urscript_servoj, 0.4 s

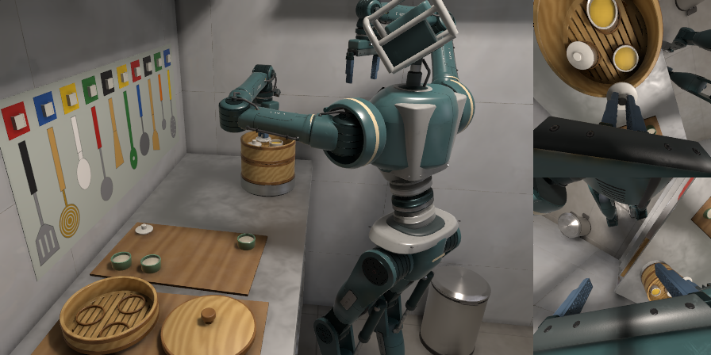R joints 146 30 -95 107 -37 98 -101, 277 -79 451, 0 0 -100, 0 100 0, 110. L joints 94 37 -81 92 -86 102 -28, 488 168 247, -1 1 -100, -99 -11 1, 15. Torso joints 449. Base. Camera -636 999 711, 73 -55 -41, -60 -80 1
servoj([2.5467, 0.5209, -1.6623, 1.8701, -0.6437, 1.7031, -1.7666]) # right
rq_move(0) # right
servoj([1.6457, 0.6415, -1.4210, 1.6054, -1.4961, 1.7758, -0.4841]) # left
rq_move(221) # left
set_torso([0.449])
set_base([0.000, 0.000, 0.0000])

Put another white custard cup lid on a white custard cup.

servoj([2.5515, 0.5168, -1.6585, 1.8522, -0.6374, 1.7167, -1.7713]) # right
servoj([1.6729, 0.4713, -1.4710, 1.4922, -1.4916, 1.7271, -0.4291]) # left
rq_move(234) # left
set_torso([0.443])
set_base([0.000, 0.000, 0.0002])
